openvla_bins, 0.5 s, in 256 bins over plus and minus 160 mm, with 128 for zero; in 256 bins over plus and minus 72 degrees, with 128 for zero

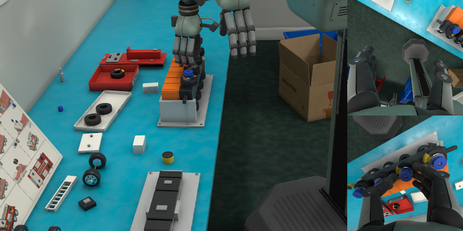R 54 -172 1637, 7 87 48, -47 45 -75, 34, tips 0 -27 145, 23 24 147, 0 25 146, -23 24 146. L 146 -187 1324, 7 87 49, -24 -46 86, 126, tips 0 76 145, 23 -74 147, 0 -74 147, -23 -74 147. Base. Camera 808, -7 -87 -49

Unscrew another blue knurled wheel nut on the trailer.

129 129 128 131 169 151 50 128 133 128 128 123 128 128 127 128 128 123 128 128 128 128 128 128 128 255 128 128 128 128 128 128 128 128 128 128 128 128 128 128 128
